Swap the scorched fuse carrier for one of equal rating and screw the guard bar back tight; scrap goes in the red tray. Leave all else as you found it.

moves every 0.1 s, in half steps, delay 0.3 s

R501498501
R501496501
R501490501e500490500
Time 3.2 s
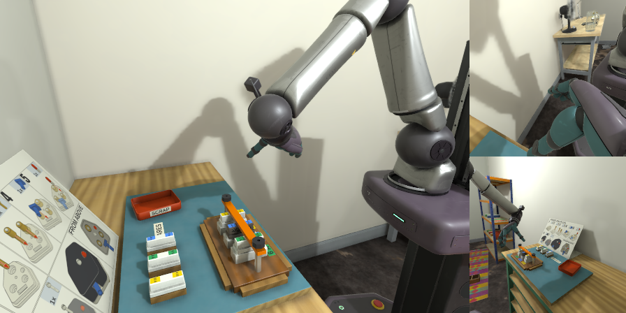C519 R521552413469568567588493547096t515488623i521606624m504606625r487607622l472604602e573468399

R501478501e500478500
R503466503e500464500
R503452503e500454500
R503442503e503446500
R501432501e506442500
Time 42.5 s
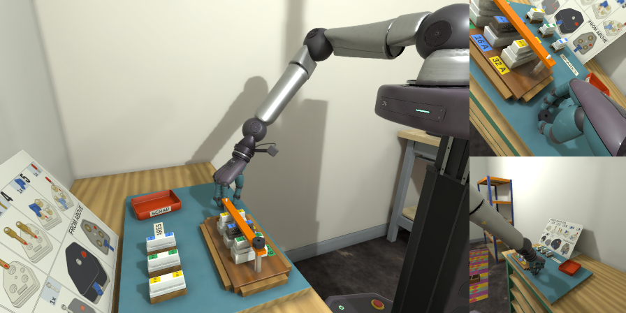C519 R494598423500600500424500435018t514531624i524562626m506564625r490543556l478542551e567484475

R503458494500504500500t501491500i500510500m500508500r500499502l501498502
R504424490500508500500t501494500i500507500m500505500r500498506l501497504
R507398479500512500500r500499504l500498504
R510384459500518500500r500499503l500499503
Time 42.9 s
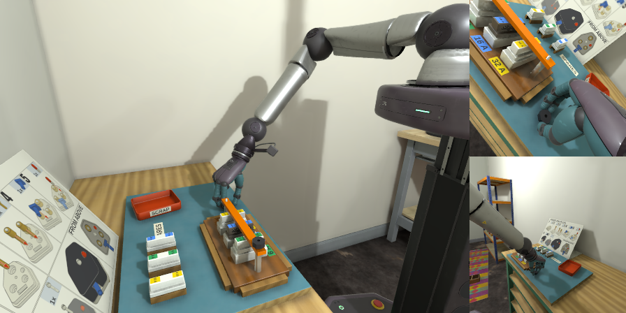C519 R494598423500600500424500435024t514528624i524565625m507568625r490543556l478542551e566484475

R515388435500522500500r500500502
R522414406500524500500l501500502
R527444384500524500500r500500502
R531472369500524500500r500500502l500500502
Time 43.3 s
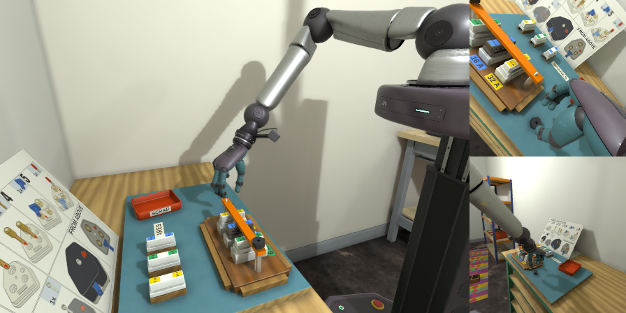C519 R495582419500600500420500440036t515522624i524572625m507573625r490541561l478539555e562461467

R533486365501524501500r500500502l500500502
R531494363501524501500r500500502
R533496365501522501500l500500502
R533498362501522501500r500499501
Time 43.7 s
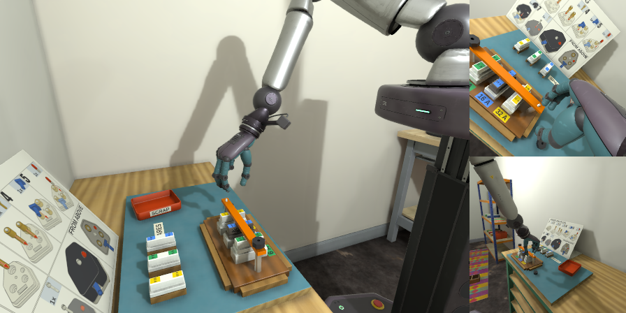C519 R498574404501600499414500450036t515522624i524572625m507573625r490541563l479539557e552445448

R533498362501522501500r500499501
R534500360500520500500
R534502366500520500500l501500500
R530512387500518500500
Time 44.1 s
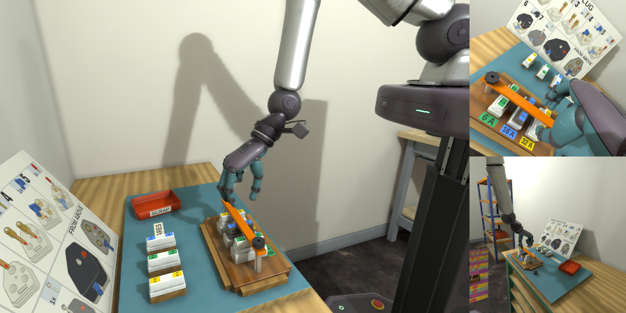C519 R503573382500600500408500461036t515522624i524572625m507573625r490541565l478539559e542437418

R522524417501516499500
R515534449501512499500
R507536476
R504526493
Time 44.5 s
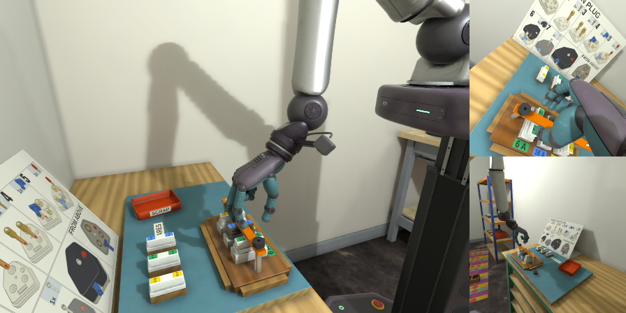C519 R508574360500600500404500472036t515522624i524572625m507573625r490540566l479539560e541437387

hold
hold
R501500501t500505500i500494500m500494500
Rt500511500i500488500m500488500
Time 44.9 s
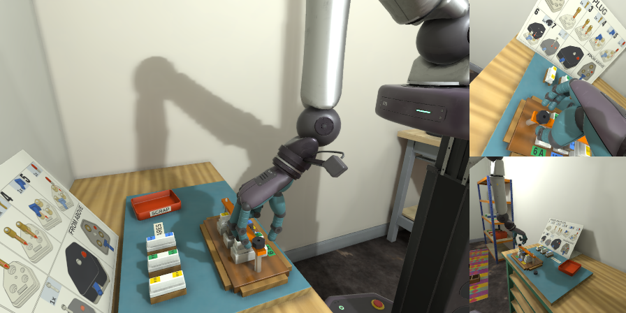C519 R509579355500600500403501476036t515522624i524572625m507573625r490540566l479539560e540441382

Rt500511500i500488500m500488500
Rt500509500i500494500m500495500
Rt500502499i499498499m500497499
Rt501512496i499494498m499493497r500501498l500500498
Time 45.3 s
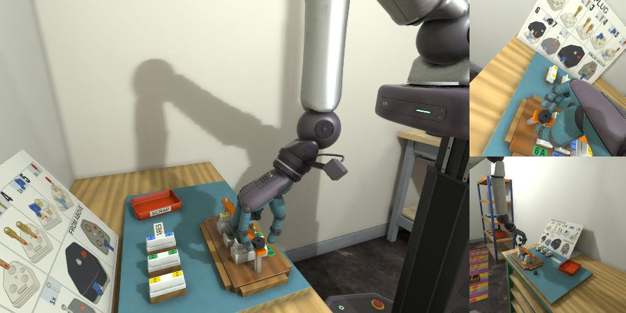C519 R509580355500600500403501476026t515526624i524567626m507567625r490540566l479539560e539442382

Rt502520493i498489496m499489495r500500497
Rt501516495i499491497m499491496l501500497
Rt501517495i498491497m500489496r500500497
Rr500500497l501500498
Rr500500497l500500498
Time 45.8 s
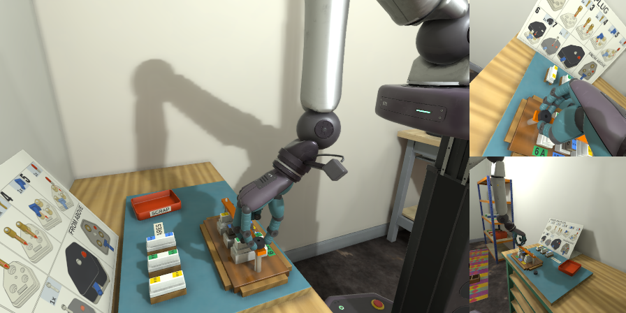C519 R509580355500600500403501476017t515531624i524561625m506563625r490540564l479539558e539442382

Rm499490496r500500497l500500498
hold
Rr500501497l500501498
hold
R503498503499494501500
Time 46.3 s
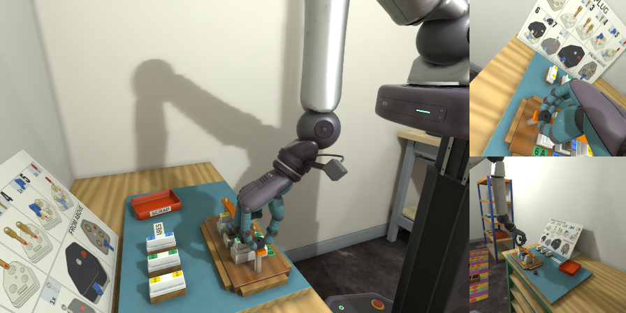C519 R509580355500600500403500476017t515531624i524561625m506563626r491540559l479539554e539442382

R503498503499462501500r499501499l500501498e485506559
R503500503500422500500r499501499
R504500501499390499500
R504500501499374499500t501519493i499491497m500489495r500501499l500501499
R506500503497370500500t502522492i499490497m500488495
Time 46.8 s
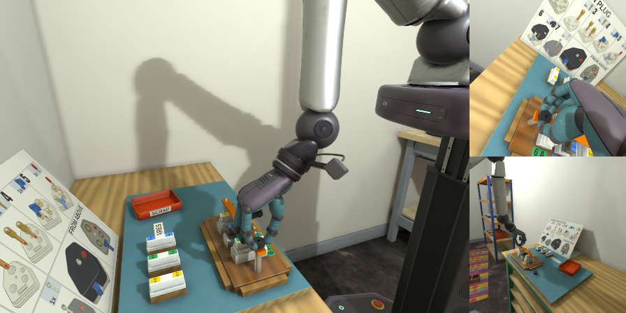C519 R509580355500600500405500468017t515531624i523561625m506563626r490541557l479541552e539442384

R504500504499370501500t503525491i499489497m500487495r500502499e509648779
R500498508499380504500t505525491i499491497m499487495
R496496510499412504500
Rt507526490i498493497
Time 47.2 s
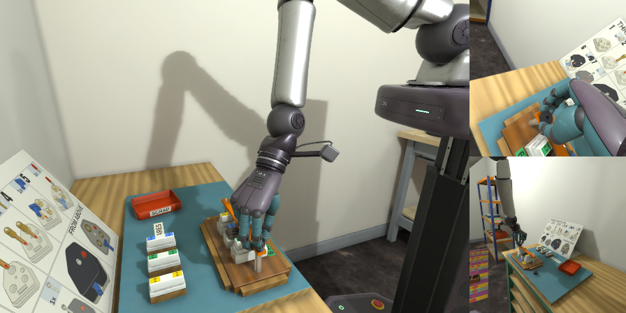C519 R510580354502600500445501417016t512530624i523558625m506563625r490542556l478542551e535447412

hold
Rt503524491i497489496m500486494
hold
hold
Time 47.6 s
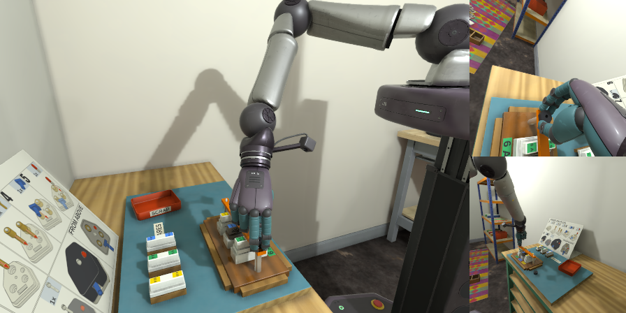C519 R509580355500600501488501401016t515531624i524560625m506563626r490543556l478542551e538470443

R499498499t501517494i499490497m500489495
Rt500506499i500497499m500496499
R499496496t500499500i500501500m500501500
R499496496t500497500i499503500m499503500
R499496493t500496500i499505500m499505500
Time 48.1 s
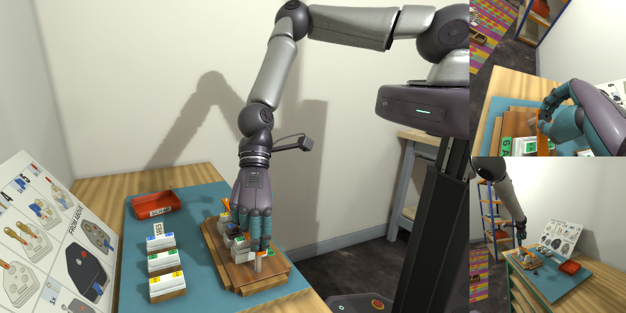C519 R509580355500600500489500401016t516531624i524561626m506563626r490543556l478542551e538472445

R497496491t499491500i500511500m500509500r500498504l500498504
R499496490t498491500i500509500m500506500l500499503
R496496490i500505500r500498507l501498506
R483496488500508500500t499499500r500499504l500500503
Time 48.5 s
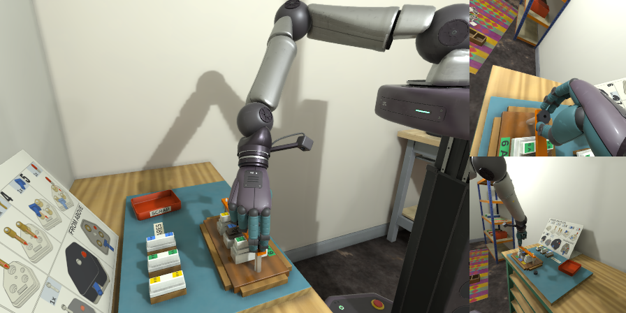C519 R509580355500600500489500401025t517527624i523565626m506567626r490543556l478542551e538472444

R469498485500514500500t500502500r500500504l500500503
R464498474500522500500m501500500r500500502l500500502
R469498463500524500500r500500502
R491498453500526500500r500500502
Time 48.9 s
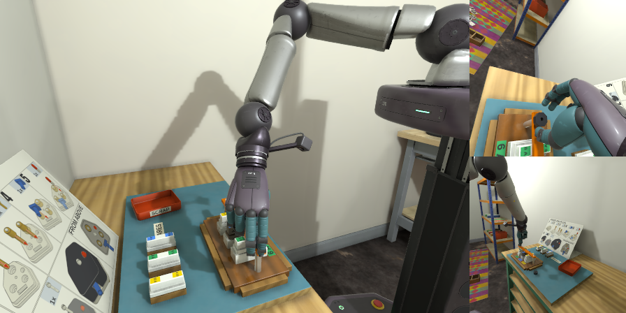C519 R507579353500600500487500401038t515519624i524572626m506572626r490541563l478540556e537472443

R512498455500526500500t500504500l500500501
R536500468499526501500r500499501
R550498488499526501500t502504500
R546498516500528500500t504501501l501499501
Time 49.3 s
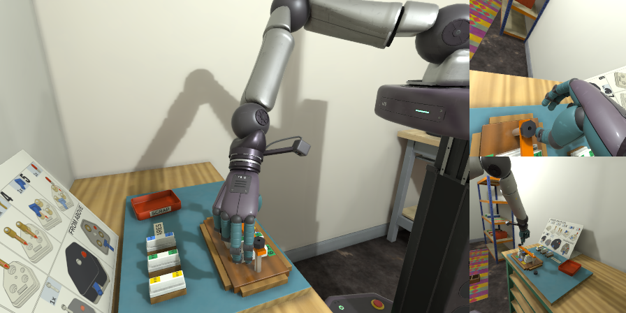C519 R503579347500600500473500404037t513520624i524572626m507572626r490541565l478540558e533465431

R533498540500528500500t504498501
R508498551500528500500
R487500555500526500500t500494501
R467500543500526500500t498494500
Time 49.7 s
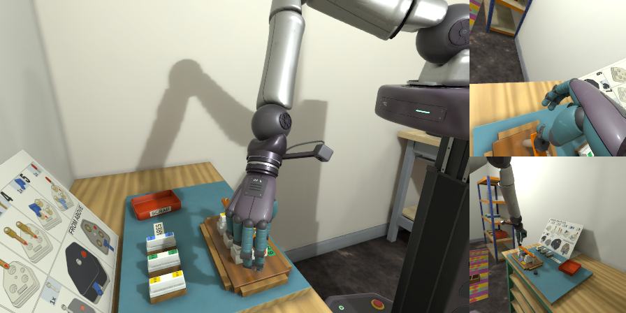C519 R509579346500600500461500408031t516526624i524572626m507572626r490540566l478539559e533456421

R450498529500526500500t495494500
R446498505501526501500t493497500
R451498484501526501500t493501499
R471498464501524501500t495503499
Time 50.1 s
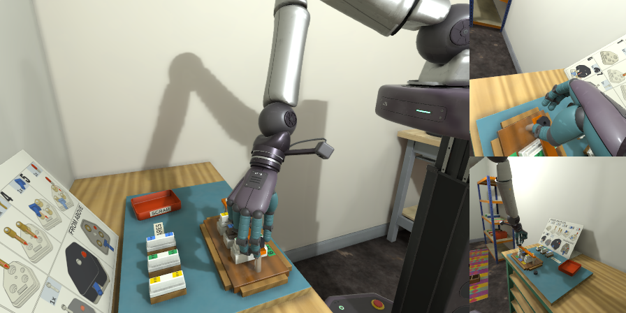C519 R508579353500600500448500415038t521520625i524572626m507572626r490540566l479539560e535451419

R492498455500526500500t497504499
R519498459500526500500t500504500
R539498471499526501500t502504500
R550498496500526500500t505503500
